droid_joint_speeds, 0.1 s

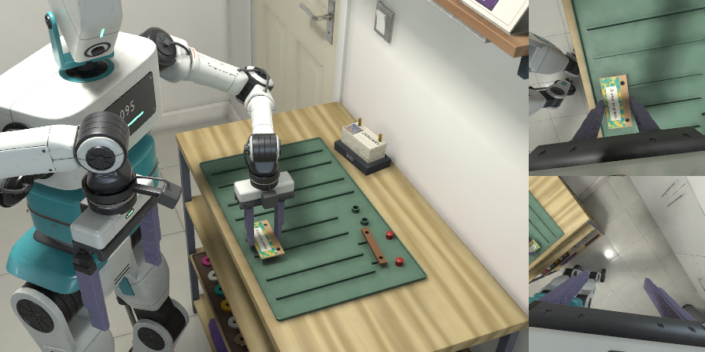R joints -12 127 32 104 -51 95 -150, 372 -347 405, 0 0 -100, 0 -100 0, 128. L joints 38 48 -60 122 -124 97 17, 344 201 35, 0 0 -100, 72 69 0, 57. Torso joints 392. Base. Camera 837 -898 1149, -32 72 -61, 91 41 0

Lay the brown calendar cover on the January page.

[0.00, 0.00, 0.00, 0.00, 0.00, 0.00, 0.00, 0.00, 0.07, 0.45, 0.30, 0.02, 0.45, -0.05, -0.28, 0.59, 0.000, 0.000, 0.000, 0.00]
